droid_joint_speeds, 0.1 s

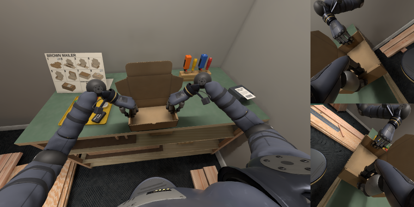R joints 32 49 -26 111 87 -86 -42, 445 -205 1001, -2 1 -100, 13 99 1, 5, tips 15 37 124, 21 56 125, 4 57 125, -12 57 122, -28 57 110. L joints 45 21 -38 99 74 -94 -41, 476 38 1002, -1 0 -100, 10 99 0, 5, tips 15 -36 125, 21 -56 126, 4 -57 125, -12 -57 122, -28 -56 110. Torso joints 766. Base. Head -13 49. Camera 126 -19 1475, 64 -15 -75, -23 -97 0

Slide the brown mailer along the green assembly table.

[0.38, -0.29, -0.18, 0.16, -0.02, -0.21, 0.38, 1.00, 0.000, 0.000, 0.000, 0.000, 0.000, 0.000, 0.000, 0.000, 0.000, 0.000, 0.000, 0.000, 0.007, -0.009, 0.002, -0.07, 0.38, 0.30, 0.52, 0.24, -0.17, 0.35, 1.00, 0.000, 0.000, 0.000, 0.000, 0.000, 0.000, 0.000, 0.000, 0.000, 0.000, 0.000, 0.000, 0.000, 0.000, 0.000, 0.000, 0.000, 0.000, 0.00, 0.00, 0.00]
